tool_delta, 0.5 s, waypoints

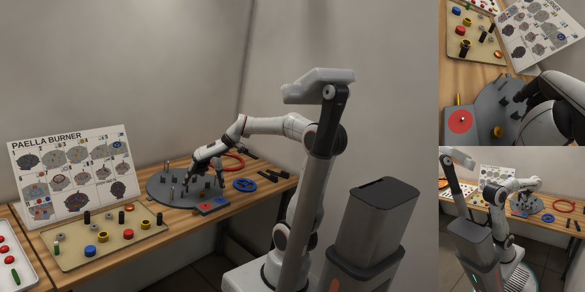R 15 679 1210, 0 100 0, -100 0 -3, 94, tips 22 -12 176, 24 143 178, 8 62 112, -14 57 94, -31 55 84. Base. Camera 760, 5 39 92, 99 -12 0

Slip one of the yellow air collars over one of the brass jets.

R501500492500500500499t500501500i497493500m501499494r500500500l501500500 B500500500
